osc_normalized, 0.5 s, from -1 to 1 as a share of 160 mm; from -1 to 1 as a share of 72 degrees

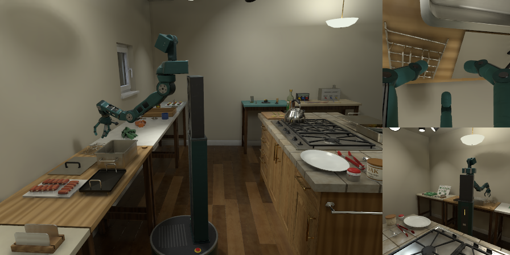R 597 -258 161, 32 11 -94, 54 79 28, 66, tips 0 -42 153, 35 20 152, -35 20 152. Base. Camera 114 1749 685, -11 -96 -24, -99 12 -3

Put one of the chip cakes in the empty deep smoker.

[-0.668, -0.534, -0.031, -0.078, 0.156, 0.075, 0.08, 0.000, 0.000, 0.000, 0.000, 0.000, 0.000, 0.000, 0.000, 0.000, 0.000, 0.000, 0.000]
